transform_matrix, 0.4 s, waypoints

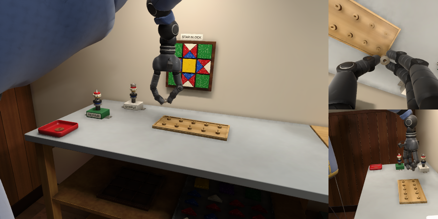R 775 85 99, -1 0 -100, -69 72 1, 11, tips 0 -17 176, 15 16 178, -15 17 178. Camera 105 -457 331, 74 60 -31, 64 -77 3
matrix: -0.724 -0.690 -0.010 0.775 -0.690 0.724 0.004 0.085 0.004 0.009 -1.000 0.099; gripper: 0.011; thumb: 0.000 -0.017 0.176; index: 0.015 0.016 0.178; middle: -0.015 0.017 0.178

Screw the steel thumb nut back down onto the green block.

matrix: -0.490 -0.871 -0.011 0.760 -0.872 0.490 0.002 0.110 0.003 0.010 -1.000 0.125; gripper: 0.000; thumb: 0.000 -0.004 0.171; index: 0.015 0.006 0.174; middle: -0.015 0.006 0.174
